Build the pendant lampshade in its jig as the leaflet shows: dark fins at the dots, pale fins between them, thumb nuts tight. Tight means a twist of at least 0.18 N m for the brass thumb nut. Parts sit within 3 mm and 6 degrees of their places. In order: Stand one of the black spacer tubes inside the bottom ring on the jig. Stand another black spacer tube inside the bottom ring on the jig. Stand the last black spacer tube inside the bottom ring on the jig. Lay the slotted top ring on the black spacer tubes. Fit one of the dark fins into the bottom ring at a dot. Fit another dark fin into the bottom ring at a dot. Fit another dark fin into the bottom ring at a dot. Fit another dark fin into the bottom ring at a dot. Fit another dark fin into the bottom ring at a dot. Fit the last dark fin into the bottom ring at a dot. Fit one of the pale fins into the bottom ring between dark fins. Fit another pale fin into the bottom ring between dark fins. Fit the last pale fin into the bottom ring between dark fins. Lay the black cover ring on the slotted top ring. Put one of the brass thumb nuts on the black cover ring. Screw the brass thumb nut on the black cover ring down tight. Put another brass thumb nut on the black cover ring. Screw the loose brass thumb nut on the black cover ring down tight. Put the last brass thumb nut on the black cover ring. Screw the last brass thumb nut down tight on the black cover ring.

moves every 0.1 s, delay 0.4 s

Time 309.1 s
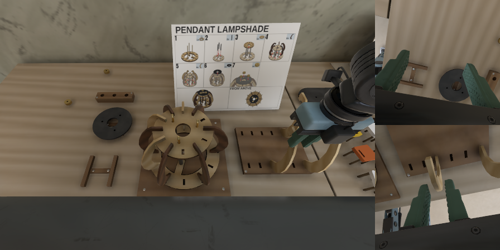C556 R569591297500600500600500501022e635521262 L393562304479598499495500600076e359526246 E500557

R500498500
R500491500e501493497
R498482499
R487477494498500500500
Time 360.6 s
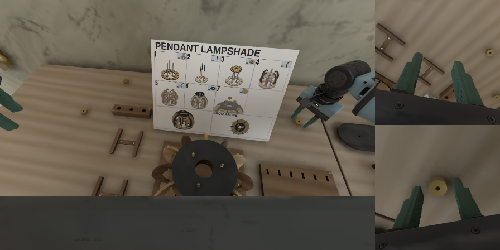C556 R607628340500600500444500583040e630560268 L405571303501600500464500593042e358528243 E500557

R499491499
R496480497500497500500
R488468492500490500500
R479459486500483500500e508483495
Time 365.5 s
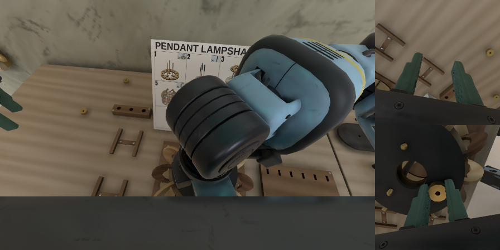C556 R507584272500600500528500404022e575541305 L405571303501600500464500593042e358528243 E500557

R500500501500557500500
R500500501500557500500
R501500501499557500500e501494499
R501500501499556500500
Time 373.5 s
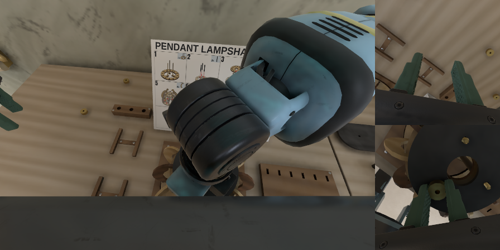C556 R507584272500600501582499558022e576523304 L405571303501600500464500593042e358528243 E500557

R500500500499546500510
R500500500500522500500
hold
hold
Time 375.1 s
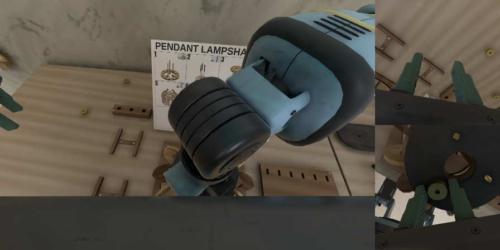C556 R507584272500600500562500579032e577526304 L405571303501600500464500593042e358528244 E500557

R500500500500442500500
R500500500500442501500e500504500
R500500500501441501500
R500500500501442500500
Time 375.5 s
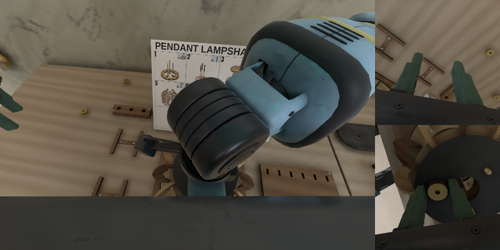C556 R507584272500600500478500597032e577529304 L405571303501600500464500593042e358528243 E500557

R500500500501442500500
R500500500500442500500
R500500500500442500500e500503500
R500500500500442500500
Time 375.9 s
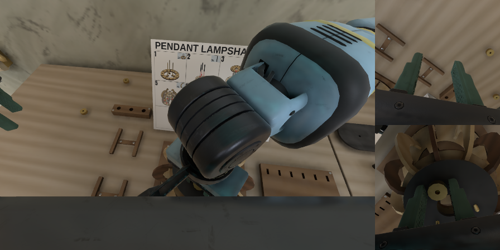C556 R507584272500600500410500544032e576531305 L405571303501600500464500593042e358528243 E500557

R500500500500442501500
R500501500500441501500
R500500501501442500500
R500500500501442500500e500502501
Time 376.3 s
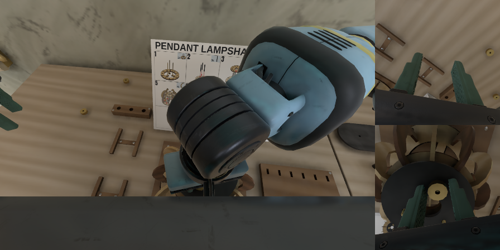C556 R507584272500600500409500458032e576534305 L405571303501600500464500593042e358528243 E500557

R500500500500455500500
R500500500500478500500
hold
hold
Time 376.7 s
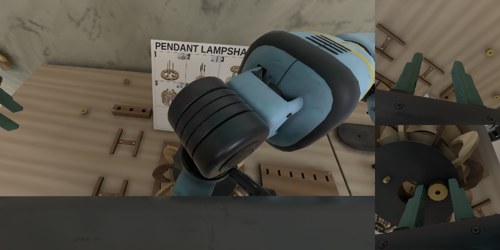C556 R507584272500600500475500403032e576536305 L405571303501600500464500593042e358528243 E500557

R500500500500501500468
R500500500500504500500
R500500500500524500500
R500500500500545500500
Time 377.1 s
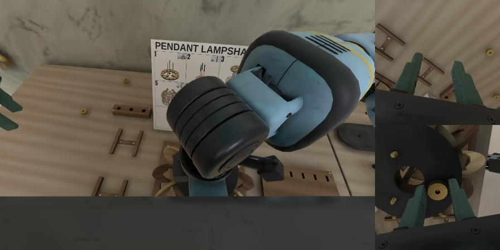C556 R507584272500600500505500400032e576536305 L405571303501600500464500593042e358528243 E500557

R500500500500554500500
R500500500499556500500e500493499
R500500500499556500500
R500500500499556500500
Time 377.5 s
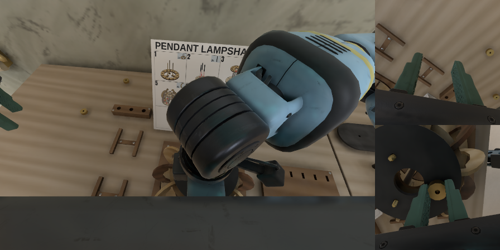C556 R507584272500600500480500402022e576536305 L405571303501600500464500593042e358528243 E500557

R500500500499556500500
R500500500499555500500
R500500500499557500500
R500500500499558500500e501492499
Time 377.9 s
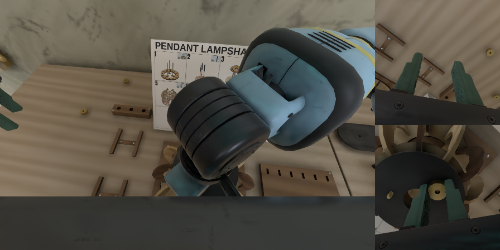C556 R507584272500600501413500450022e576533305 L405571303501600500464500593042e358528243 E500557

R500500500499559500500
R500500500499558500500
R500500500499558500500
R500500500499559500500e501493499
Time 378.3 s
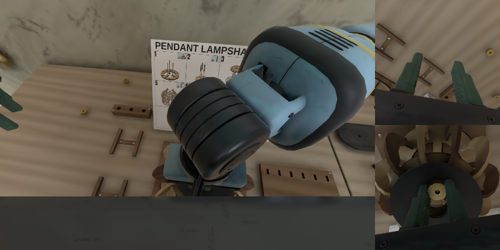C556 R507584272500600501406500534022e576531305 L405571303501600500464500593042e358528243 E500557

R500500500499559500500
R500500500499559500500
R500500500499558500500
R500500500499559500500e501492499
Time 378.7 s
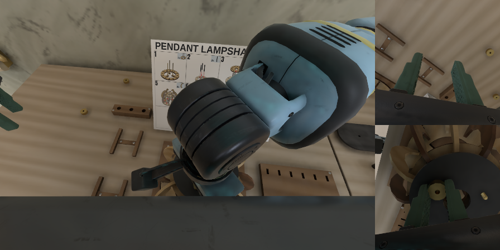C556 R507585272500600501467499594022e577528304 L405571303501600500464500593042e358528243 E500557

R500500500499559500500
R500500500499559500500
R500500500499559500500
R500500500499559500500e500491498
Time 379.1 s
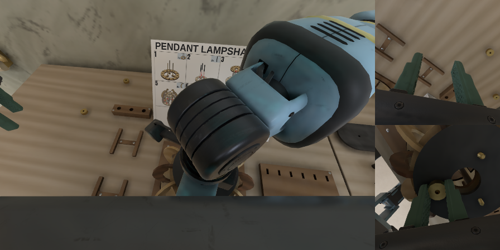C556 R507585272500600501553499585022e577525304 L405571303501600500464500593042e358528244 E500557

R500500500499559500500
R500500500499559500510
R500500500499544500500
R500500500500519500500
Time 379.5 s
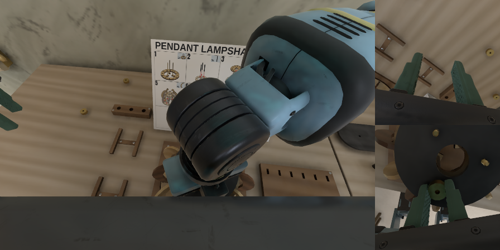C556 R507584272500600501599500512022e576522303 L405571303501600500464500593042e358528243 E500557

R500500500500489501500
R500500500500461501500e501503500
R500500500500446500500
R500500500500442500500
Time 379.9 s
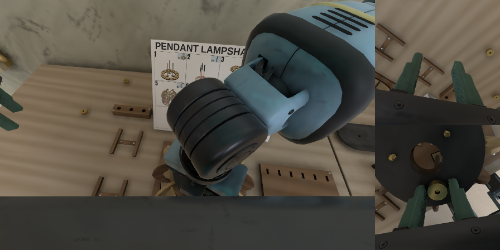C556 R507585272500600500582500443032e576520303 L405571303501600500464500593042e358528243 E500557

R500500500500441500500
R500500500501441500500
R500500500501441501500e501507501
R500500500500441501500
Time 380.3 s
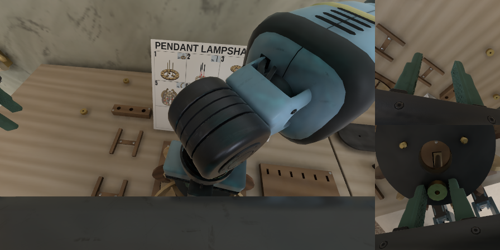C556 R507584272500600500600500499032e577522303 L405571303501600500464500593042e358528243 E500557

R500500500500441500500
R500501500501442500500e499505501
R500500500501442500500
R500500500501442500500
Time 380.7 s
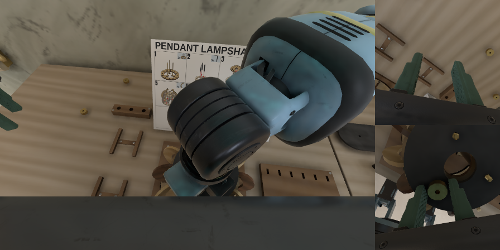C556 R507584272499600500563500578032e577526304 L405571303501600500464500593042e358528243 E500557

R500500500500441500500
R500500500500442500500e501505501
R500500500501442500500
R500500500501441500500
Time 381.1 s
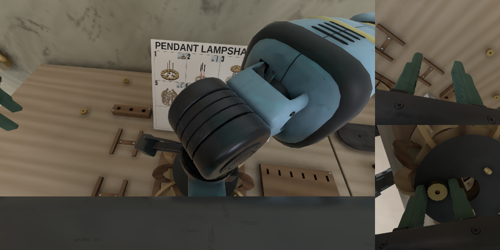C556 R507584272500600500479500598032e577529304 L405571303501600500464500593042e358528243 E500557

R500500500500442500500
R500500500500442501500e499504499
R500500500500442501500
R500500500500441500500
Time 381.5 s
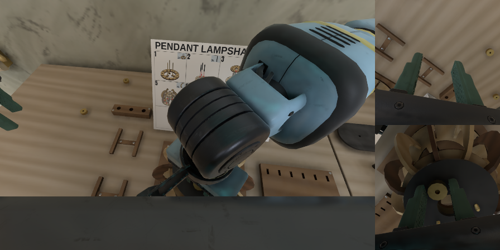C556 R507584272500600500411500545032e576532305 L405571303501600500464500593042e358528243 E500557

R500500500501442500500
R500500500501442501500
R500500500500442500500e499503500
R500500500500442500500
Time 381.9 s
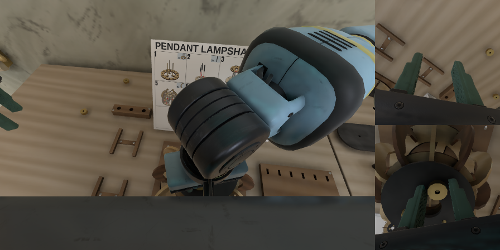C556 R507585272500600500409500459032e576534305 L405571303501600500464500593042e358528243 E500557

R500500500500457500500
R500500500500481500500
hold
hold
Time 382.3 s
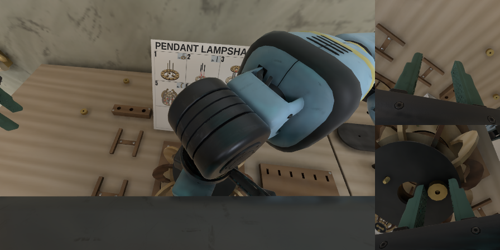C556 R507585272500600500474500403032e576536305 L405571303501600500464500593042e358528243 E500557

R500501500500508500500
R500501500500515500468
R500500500500511500500
hold
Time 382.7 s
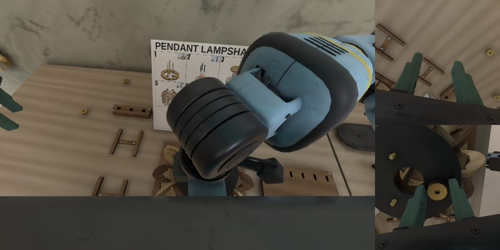C556 R507585272500600500502500400032e576537305 L405571303501600500464500593042e358528243 E500557

hold
R500500500500504500500
R500500500500524500500
R500500500500545500500e501493500
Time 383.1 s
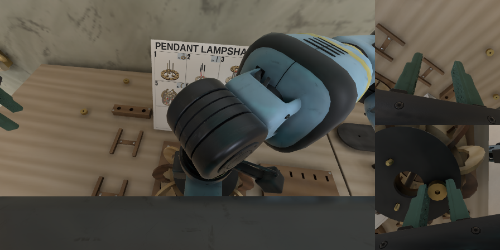C556 R507585272500600500488500401024e576537305 L405571303501600500464500593042e358528243 E500557

R500500500500555500500
R500500500500557500500
R500500500499557500500
R500500500499557500500
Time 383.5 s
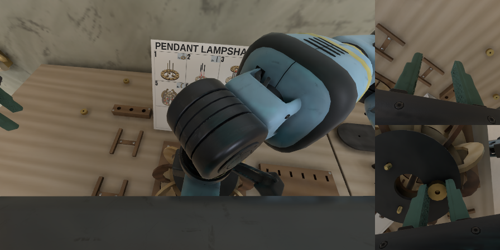C556 R507585272500600500463500407024e576536305 L405571303501600500464500593042e358528243 E500557

R500500500500557500500e499492499
R500500500500557500500
R500500500499557500500
R500500500499557500500
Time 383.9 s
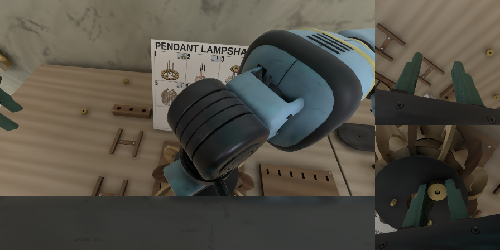C556 R507585272500600500405500467024e576534305 L405571303501600500464500593042e358528243 E500557

R500500500500557500500e501493500
R500500500500557499500
R500500500499556499500
R500500500499557500500
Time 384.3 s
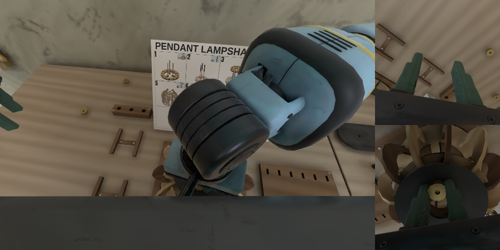C556 R507585272500600500414500551022e577532305 L405571303501600500464500593042e358528243 E500557

R500500500499557500500e499491498
R500500500499557500500
R500500500499557500500
R500500500499556500500
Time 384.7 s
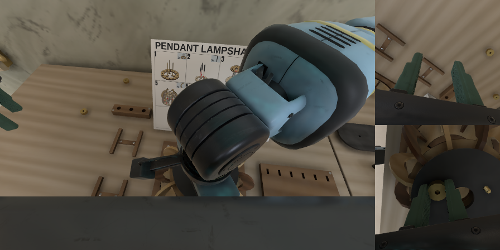C556 R507585272500600500483500599022e577529304 L405571303501600500464500593042e358528243 E500557

R500500500499557500500
R500500500499557500500e501492499
R500500500499557500500
R500500500499557500500
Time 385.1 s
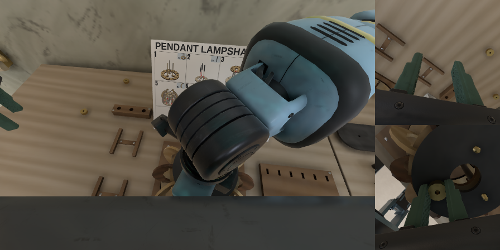C556 R507585272500600501564500577022e577526304 L405571303501600500464500593042e358528244 E500557

R500500500499557500500
R500500500499553500510e500491498
R500500500499533500500
hold
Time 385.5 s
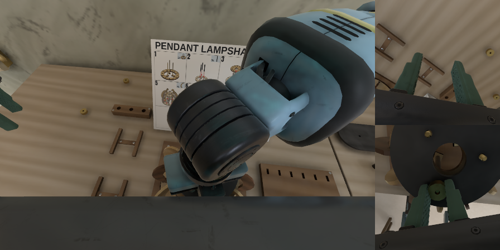C556 R507585272500600501600500501022e576522303 L405571303501600500464500593042e358528243 E500557

hold
R500500500500496500500
R500500500500475500500
R500500500500453501500
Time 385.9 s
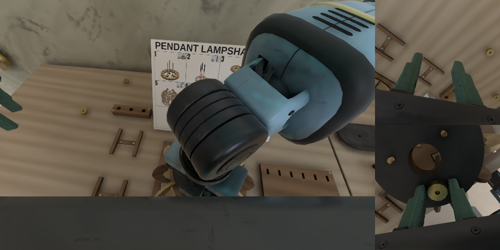C556 R507585272500600500582500443032e576520303 L405571303501600500464500593042e358528243 E500557

R500500500501444501500
R500500500501442500500e499504501
R500500500500441500500
R500500500500441500500
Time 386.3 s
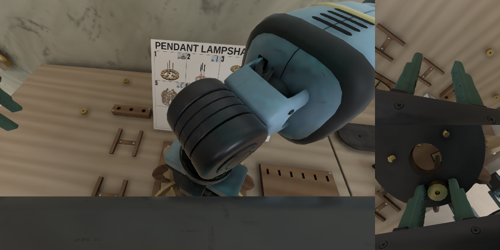C556 R507585272500600500594500466032e577522303 L405571303501600500464500593042e358528243 E500557

R500500500501442500500
R500500500501442500500
R500500500500441500500
R500500500500441500500e501505501
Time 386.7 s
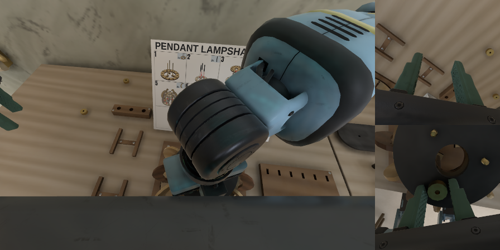C556 R507585272500600500586500551032e577525304 L405571303501600500464500593042e358528243 E500557

R500500501501442500500
R500500500501442500500
R499500500500441500500
R500500500500442500500e499503500
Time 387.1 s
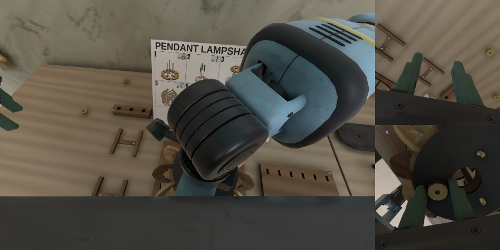C556 R507585272500600500514500599032e577528304 L405571303501600500464500593042e358528243 E500557

R500500500500442501500
R500500500500441501500
R500500500501442500500
R500500500501442500500
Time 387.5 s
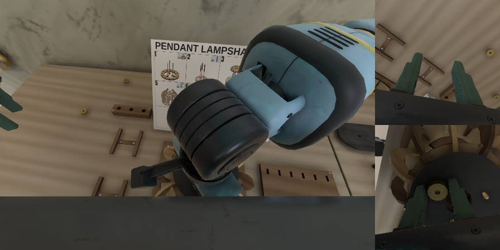C556 R506585272500600500432500574032e576531305 L405571303501600500464500593042e358528243 E500557

R500500500500441500500e500503500
R500500500500442500500
R500500500501442500500
R500500500500441501500
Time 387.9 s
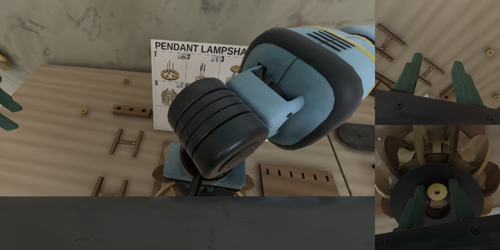C556 R506585272500600500400500494032e576534305 L405571303501600500464500593042e358528243 E500557

R500500500500441501500
R500500500501445500500e500502501
R500500500501466500500
R500500500500489500500
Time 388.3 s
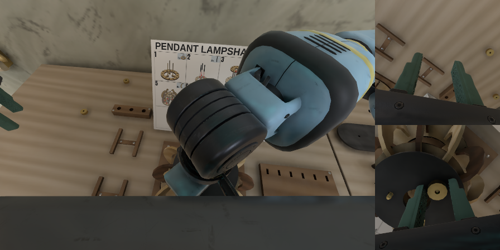C556 R506585272500600500442500419032e576536305 L405571303501600500464500593042e358528243 E500557

hold
hold
R500500500500508500500
R500500500500514500468
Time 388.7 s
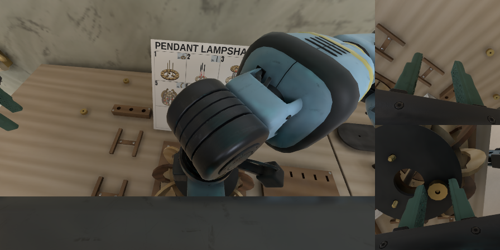C556 R507585272500600500502500400032e576536305 L405571303501600500464500593042e358528243 E500557

R500500500500510500500
R500500500500504500500
R500500500
R500500500500504500500
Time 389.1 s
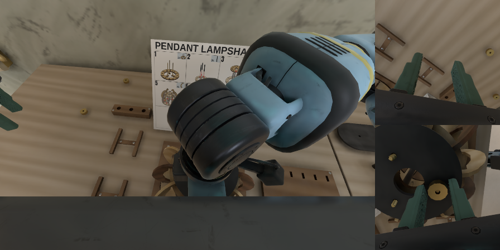C556 R507585272500600500494500400032e576536305 L405571303501600500464500593042e358528243 E500557

R500500500500522500500
R500500500499542500500
R500500500499551500500
R500500500499553500500e500492499
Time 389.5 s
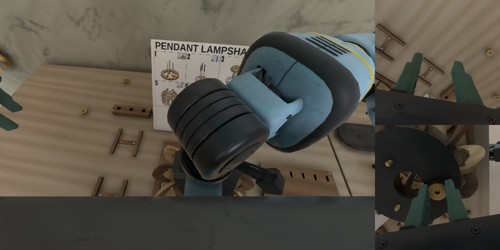C556 R507585272500600500487500401022e576536305 L405571303501600500464500593042e358528243 E500557

R500500500499553500500
R500500500499554500500
R500500500499553500500
R500500500499553500500
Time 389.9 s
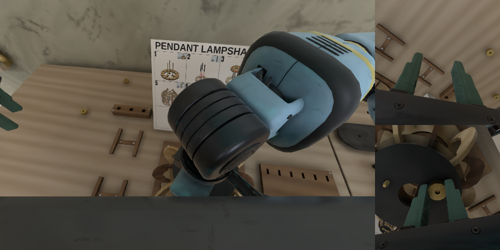C556 R507585272500600500431500427022e576534305 L405571303501600500464500593042e358528243 E500557

R500500500499553500500
R500500500499553500500e500493499
R500500500499553500500
R500500500499553500500
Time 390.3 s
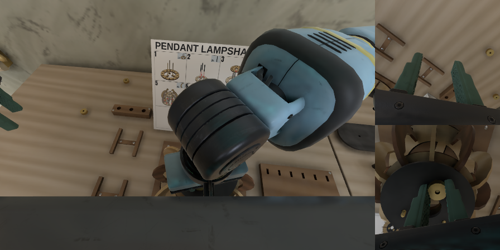C556 R507585272500600501400500500022e576533305 L405571303501600500464500593042e358528243 E500557

R500500500499554500500
R500500500499553500500
R500500500499553500500e501492499
R500500500499552500500
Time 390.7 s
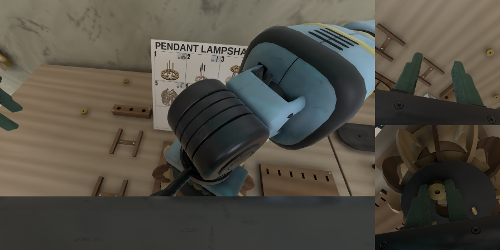C556 R507585272500600500431500572022e577530304 L405571303501600500464500593042e358528243 E500557

R500500500499543499500
R500500500499534500500
R500500500499530500500
R500500500499529500500
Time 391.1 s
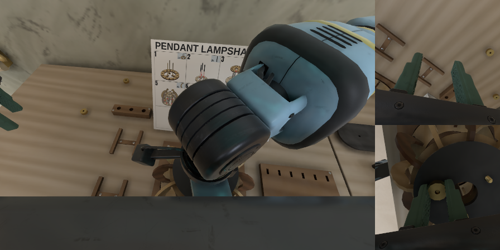C556 R507585272499600501504499600022e577527304 L405571303501600500464500593042e358528243 E500557

R500500500499529500500
R500500500499529500500
R500500500499529500500
R500500500499528500500
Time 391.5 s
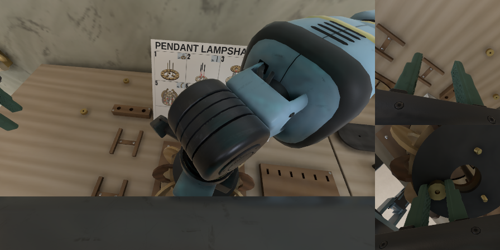C556 R507585272500600500553500585022e577526304 L405571303501600500464500593042e358528243 E500557

R500500500499521500500e500496499
R500500500500514500500
R500500500500511500500
R500500500500510500500
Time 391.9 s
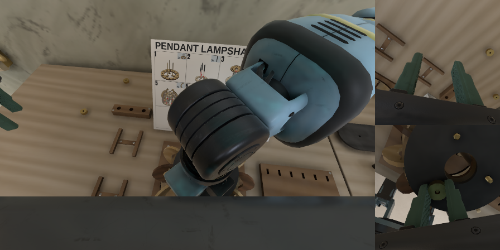C556 R507585272500600500584500555022e577525304 L405571303501600500464500593042e358528243 E500557

R500500500500510500500
R500500500500510500500
R500500500500510500500
R500500500499510500500
